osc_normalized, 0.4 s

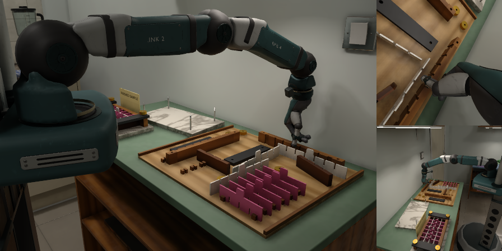R 734 179 872, 23 -55 -80, -9 81 -59, 0, tips 59 50 112, 20 41 116, 5 40 110. Base. Camera 108 -608 1254, 28 90 -33, 95 -30 -1

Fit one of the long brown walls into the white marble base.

[-0.011, -0.005, -0.076, 0.000, 0.000, 0.000, 1.00, 0.000, 0.000, 0.000, 0.000, 0.000, 0.000, 0.000, 0.000, 0.000, 0.000, 0.000, 0.000]
